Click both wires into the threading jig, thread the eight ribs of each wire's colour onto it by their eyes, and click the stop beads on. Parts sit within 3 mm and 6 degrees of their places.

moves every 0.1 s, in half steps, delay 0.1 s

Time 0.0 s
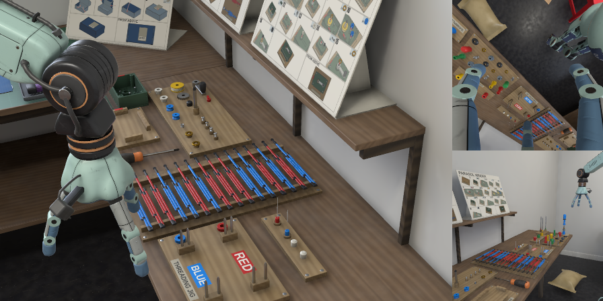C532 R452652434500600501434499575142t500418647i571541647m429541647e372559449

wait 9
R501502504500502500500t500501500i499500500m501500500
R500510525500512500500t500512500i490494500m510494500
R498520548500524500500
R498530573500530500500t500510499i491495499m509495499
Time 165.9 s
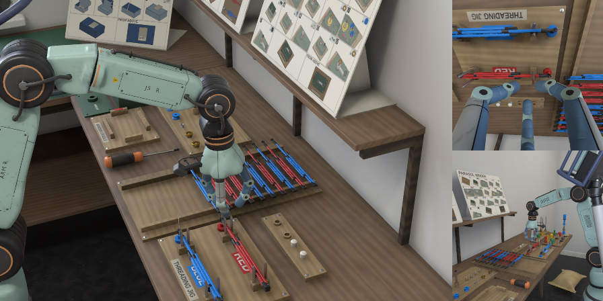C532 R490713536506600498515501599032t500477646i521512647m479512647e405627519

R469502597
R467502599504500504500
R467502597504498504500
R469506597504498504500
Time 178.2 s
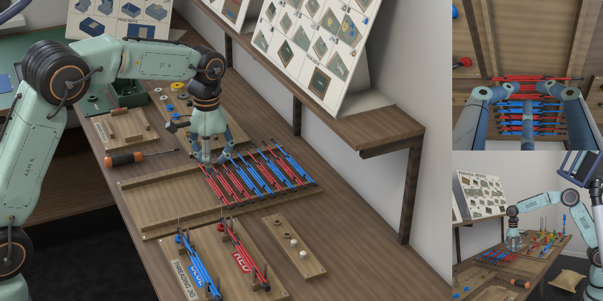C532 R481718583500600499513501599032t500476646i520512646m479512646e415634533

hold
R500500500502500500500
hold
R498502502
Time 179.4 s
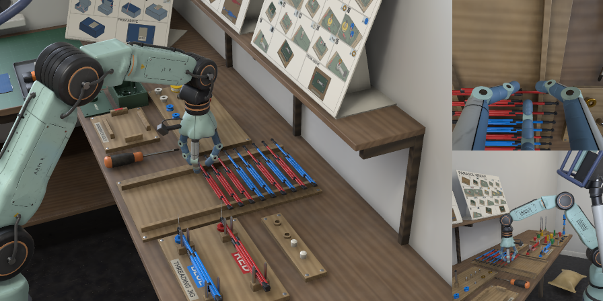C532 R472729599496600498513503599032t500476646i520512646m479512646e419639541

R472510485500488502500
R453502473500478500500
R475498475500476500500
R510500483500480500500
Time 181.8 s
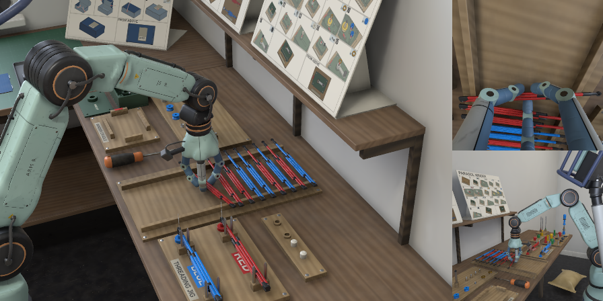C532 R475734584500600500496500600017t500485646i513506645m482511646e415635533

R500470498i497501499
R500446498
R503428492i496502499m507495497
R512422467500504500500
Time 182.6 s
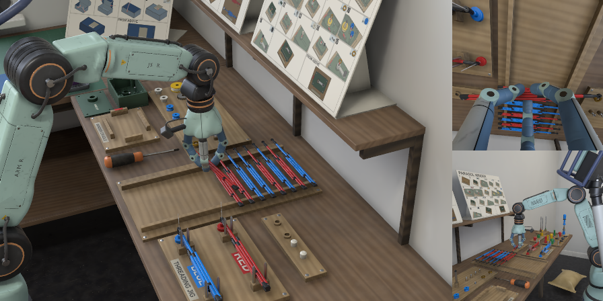C532 R479713572501600501499499600017t500486646i512506645m482511647e408629525

R534500393498508498500
R534500393498508498500
R534500393500508498500
R536504391500508496500
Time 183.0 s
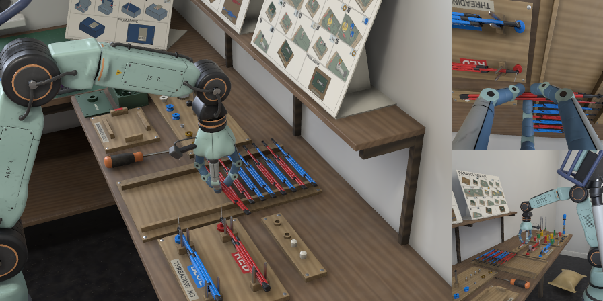C532 R486713552503600502505498600017t500486646i512506645m482511647e406628521

R534510393498508496500
R531516407498510498500i497502500m507494496
R527518421498508498500
R518516444498504498500
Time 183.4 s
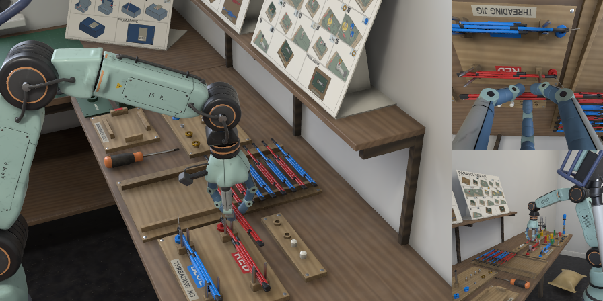C532 R494714527505600503512497599017t500486646i512506646m481510647e408628518

R512512467
R506506483
Ri496498498m507496497
hold
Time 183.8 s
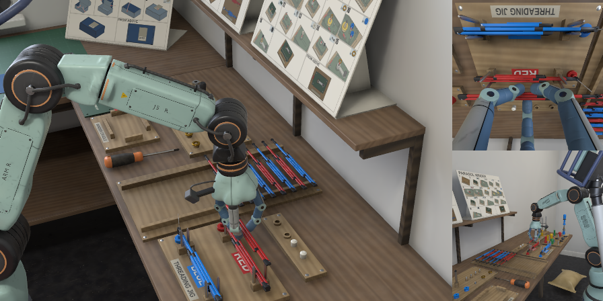C532 R497717519505600502513497599017t500486646i512507646m481510647e411629517

hold
R498502498
R496504496502500500500
R498504496i496501499
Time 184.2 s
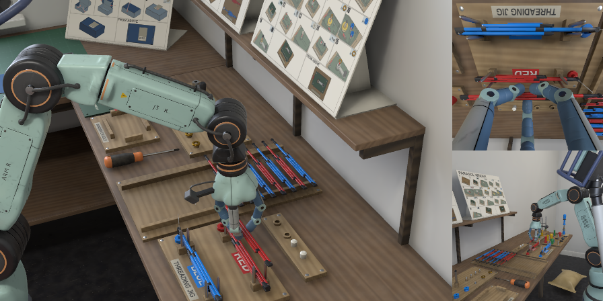C532 R497717518506600502513497599016t500486646i512505645m481510647e411629517

R498506498
R500508500
R500508500
R500510500
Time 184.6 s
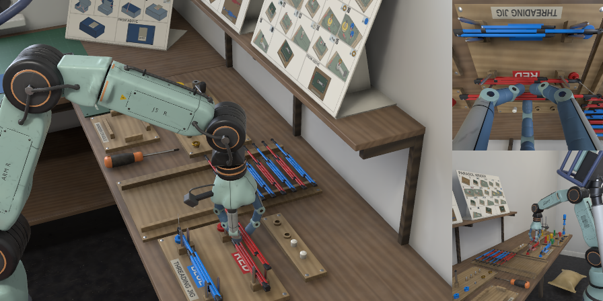C532 R497718518506600503514496599016t500486646i512505646m481510647e411629517

R500510500
R500506500
hold
hold
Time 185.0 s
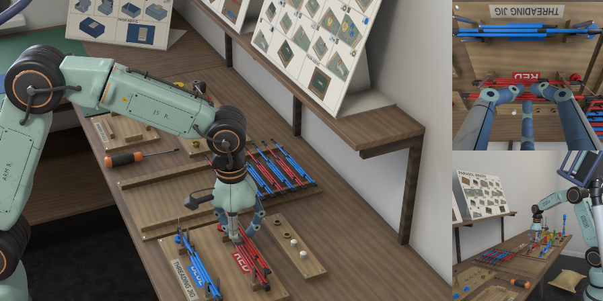C532 R497720518506600503513496599016t500486646i512505645m481510647e412630517

R500492500
R500486500t500503498i496502499m507495497
R500488500
hold
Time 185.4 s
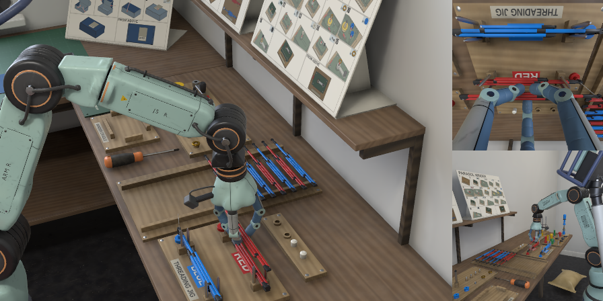C532 R497719518506600503513496599016t500486646i512506646m481510647e411629517

Rt500502499i497499498m508496497
hold
hold
R500498500
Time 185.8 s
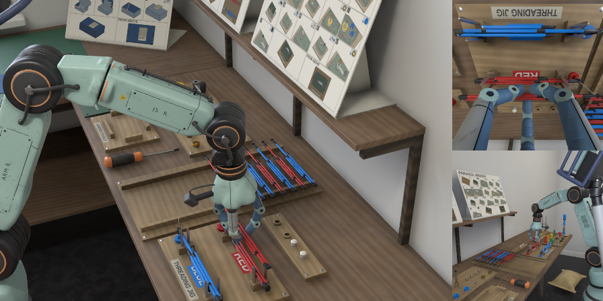C532 R497718518506600503513496599016t500486645i512505645m481511647e411629517

R500494500
R500496500502500502500
R498502500504500502500
hold
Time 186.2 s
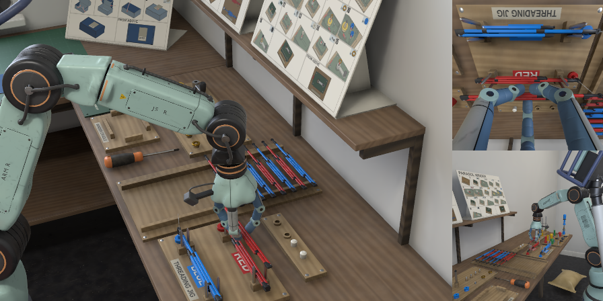C532 R497717518505600503513496599016t500486645i512505645m481511647e411629517

R500504498i496501499m507495497
R500506500
R500508500
R500510500
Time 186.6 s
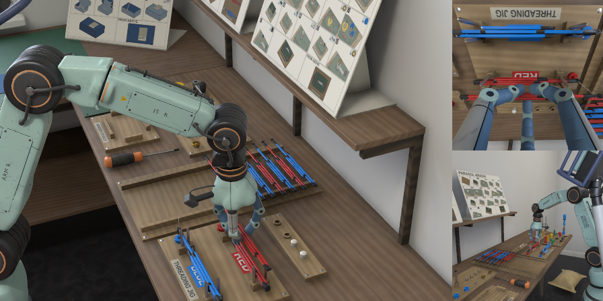C532 R497719518505600505514495599016t500486645i512505645m481510647e411629517

R500512500
hold
R500502500
hold
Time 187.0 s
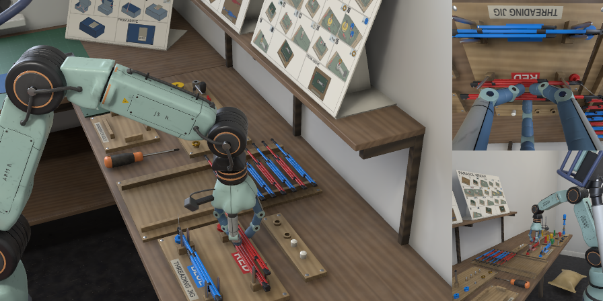C532 R497721518504600505514495599016t500486645i512505645m481510647e412630517

hold
R500492500
R500486500i497502499m507495497
R500490500
R500496500
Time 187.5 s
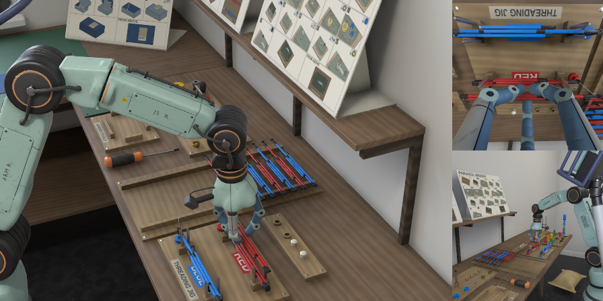C532 R497719518505600505513495599016t500486645i512505645m481510647e412630517

hold
hold
R502496500496500498500
R504494502492500497500
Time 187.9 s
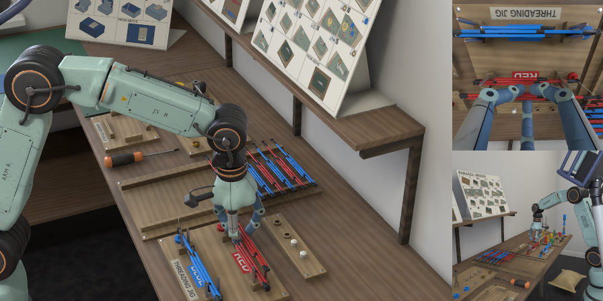C532 R497718518505600504514495599016t500486645i512506645m481510647e411629517

R502498502
R500504500
R500506498
R500508500
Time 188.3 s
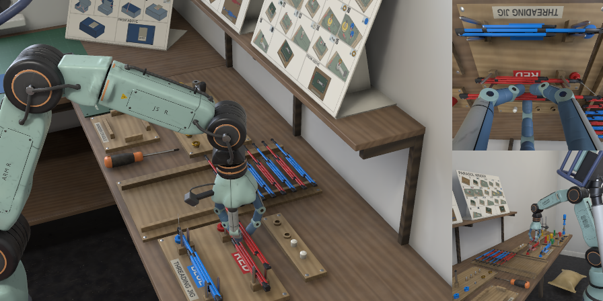C532 R497718518506600501513498599016t500486645i512506645m481510647e411629517

R500510500
R500510500
R500506500
hold
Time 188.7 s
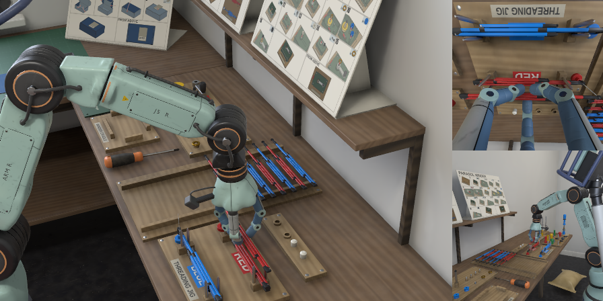C532 R497720518506600501513498599016t500486645i512506645m481510647e412630517

hold
R498500500498502500500
R496502500498504498500
R498508500
R498516500500500500500
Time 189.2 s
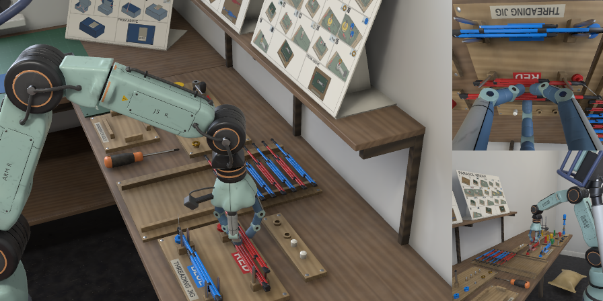C532 R497721518506600500515499599016t500486645i512506645m481510647e411629517

R500524500
R500528500
R500526500
R500522500
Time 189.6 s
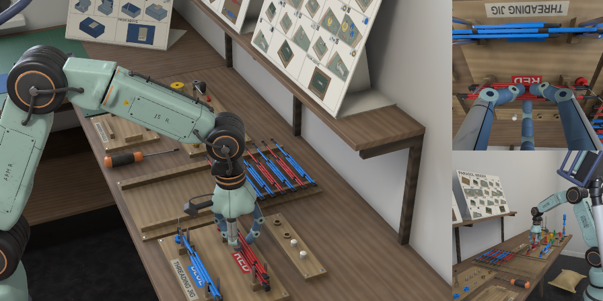C532 R497724518506600500515499599016t500486645i512506645m481510647e413630517

R500514500
R500508500
hold
hold
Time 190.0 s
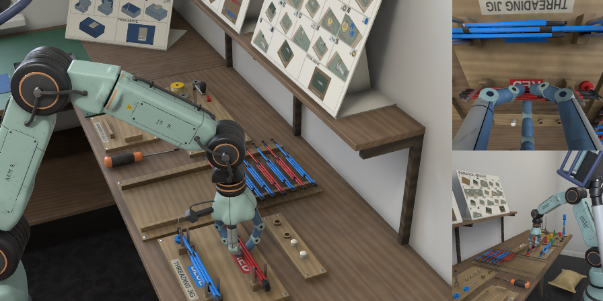C532 R497729517506600500515499599016t500486645i512506645m481510647e414631517

R500500500
hold
Ri498501500m506496497
Rt500501500i499500500m502499499
Rt500499500i501501500m499501500
Rt500497500i503502500m497501500
